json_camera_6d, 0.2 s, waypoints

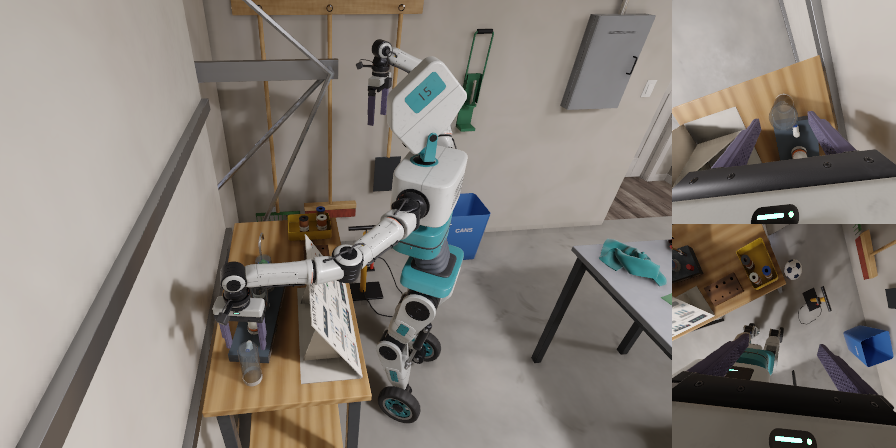R 169 -438 1615, -1 82 57, 45 -51 74, 128. L -260 346 1143, -1 82 57, -100 -4 5, 88. Base. Camera 1105, 1 -82 -57
{"right": {"position": [0.169, -0.438, 1.615], "rotation": [-0.894, -0.261, 0.364, 0.448, -0.509, 0.735], "gripper": 0.128}, "left": {"position": [-0.260, 0.346, 1.143], "rotation": [-0.064, 0.567, -0.821, -0.998, -0.041, 0.050], "gripper": 0.088}, "base": [0.000, 0.000, 0.000]}

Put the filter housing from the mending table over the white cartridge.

{"right": {"position": [0.169, -0.438, 1.615], "rotation": [-0.894, -0.261, 0.364, 0.448, -0.509, 0.735], "gripper": 0.128}, "left": {"position": [-0.260, 0.387, 1.172], "rotation": [-0.071, 0.567, -0.821, -0.997, -0.047, 0.053], "gripper": 0.088}, "base": [0.000, 0.000, 0.000]}
